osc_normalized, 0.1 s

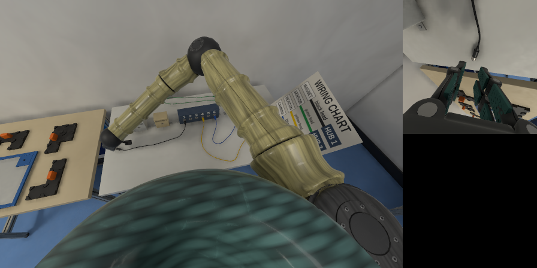R 616 364 91, 41 43 -80, -86 47 -18, 28. Base. Head -14 57. Camera 119 -18 798, 53 -13 -84, -24 -97 0

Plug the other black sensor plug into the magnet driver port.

[0.006, -0.003, -0.011, -0.038, 0.025, -0.001, 0.51, 0.000, 0.000, 0.000, 0.000, 0.000]
